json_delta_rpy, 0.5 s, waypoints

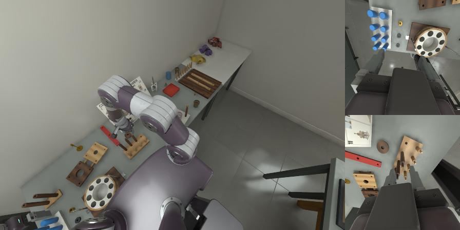R 433 -95 205, 0 0 -100, -84 -54 0, 39. L 323 434 303, 0 0 -100, 0 -100 0, 94. Base. Head -48 58. Camera -11 -49 962, 36 -39 -85, -74 -67 0

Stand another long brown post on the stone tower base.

{"right": {"position": {"x": -0.7, "y": -2.3, "z": -79.3}}, "left": {"position": {"x": 0.3, "y": -0.3, "z": 0.0}, "rotation": {"roll": 0.1, "pitch": 0.0, "yaw": 0.0}}, "base": {"forward": 0.0, "left": -0.1, "turn_left": 0.0}}
